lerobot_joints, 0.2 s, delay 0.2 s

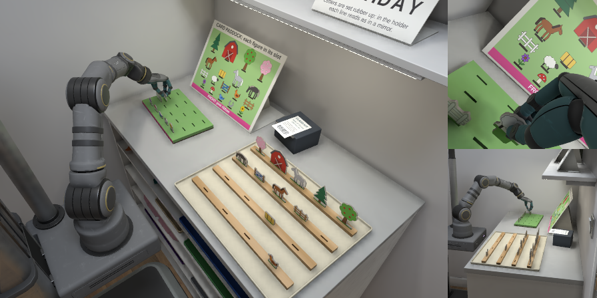R joints -52 33 1 78 -49 53 83, 473 386 80, 14 0 -99, 99 -9 14, 0, tips 12 34 104, 17 44 106, 3 45 105. Torso joints 455. Base. Camera 37 -617 769, 43 59 -68, 80 -59 -1
{"j1.pos": -52.4, "j2.pos": 32.7, "j3.pos": 1.4, "j4.pos": 77.6, "j5.pos": -48.9, "j6.pos": 53.2, "j7.pos": 83.5, "grip.pos": 0, "thumb_x.pos": 12.1, "thumb_y.pos": 34.1, "thumb_z.pos": 104.2, "index_x.pos": 17.0, "index_y.pos": 44.3, "index_z.pos": 105.9, "middle_x.pos": 3.0, "middle_y.pos": 45.4, "middle_z.pos": 104.8, "t1.pos": 454.9, "forward.pos": 0.0, "left.pos": 0.0, "turn_left.pos": 0.0}

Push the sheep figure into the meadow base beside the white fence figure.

{"j1.pos": -53.6, "j2.pos": 34.7, "j3.pos": 0.6, "j4.pos": 78.0, "j5.pos": -50.2, "j6.pos": 51.9, "j7.pos": 86.8, "grip.pos": 0, "thumb_x.pos": 13.4, "thumb_y.pos": 47.1, "thumb_z.pos": 99.2, "index_x.pos": 16.5, "index_y.pos": 33.9, "index_z.pos": 101.8, "middle_x.pos": 3.3, "middle_y.pos": 41.4, "middle_z.pos": 102.8, "t1.pos": 454.9, "forward.pos": 0.2, "left.pos": -0.1, "turn_left.pos": 0.0}
